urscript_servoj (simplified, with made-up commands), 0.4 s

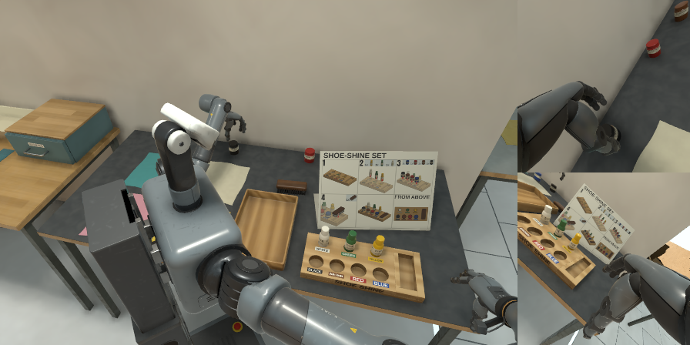R joints 67 83 -90 61 -19 63 87, 614 -415 175, 9 15 -98, 51 84 17, 96, tips 17 -13 122, 29 106 123, 6 107 125, -18 107 121. L joints 6 31 45 107 31 -96 -10, 422 621 152, 0 0 -100, -94 -33 0, 71, tips 17 -3 124, 28 -90 125, 6 -91 125, -13 -40 67. Torso joints 635. Base. Camera -25 -545 994, 33 68 -66, 89 -46 -3
right: servoj([1.1683, 1.4529, -1.5664, 1.0605, -0.3244, 1.0936, 1.5233])
right: rq_move(0)
right: set_thumb([0.017, -0.013, 0.122])
right: set_index([0.029, 0.106, 0.123])
right: set_middle([0.006, 0.107, 0.125])
right: set_ring([-0.018, 0.107, 0.121])
left: servoj([0.1128, 0.5460, 0.7860, 1.8623, 0.5482, -1.6692, -0.1787])
left: rq_move(66)
left: set_thumb([0.017, -0.003, 0.124])
left: set_index([0.028, -0.090, 0.125])
left: set_middle([0.006, -0.091, 0.125])
left: set_ring([-0.013, -0.040, 0.067])
set_torso([0.635])
set_base([0.000, 0.000, 0.0000])

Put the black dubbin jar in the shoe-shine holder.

right: servoj([1.1679, 1.4528, -1.5666, 1.0594, -0.3240, 1.0946, 1.5225])
left: servoj([0.1313, 0.6051, 0.8044, 1.6412, 0.5385, -1.5287, -0.2322])
left: set_index([0.027, -0.090, 0.125])
left: set_middle([0.006, -0.090, 0.125])
